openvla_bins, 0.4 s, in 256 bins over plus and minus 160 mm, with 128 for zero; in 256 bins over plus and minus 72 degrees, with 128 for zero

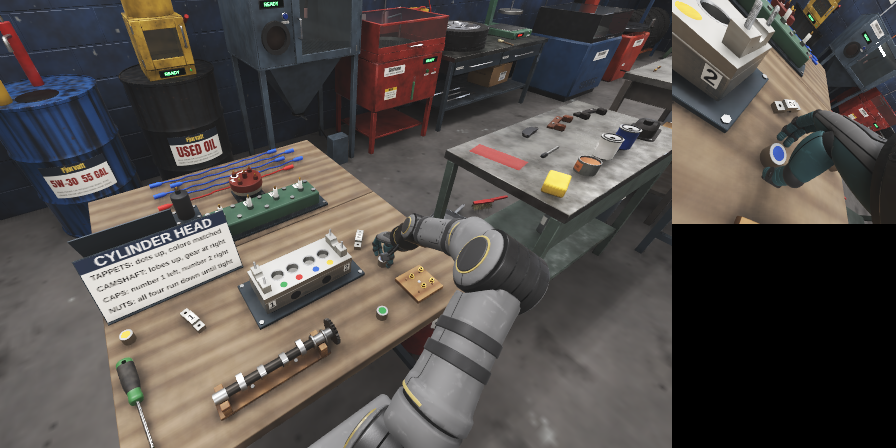R 133 96 916, 0 76 65, -39 -60 70, 40, tips 12 13 104, 20 66 105, 6 66 105. Base. Camera 697, 0 -76 -65

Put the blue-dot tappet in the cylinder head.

128 128 128 128 128 128 56 128 137 128 128 121 128 128 121 128 128 128 128
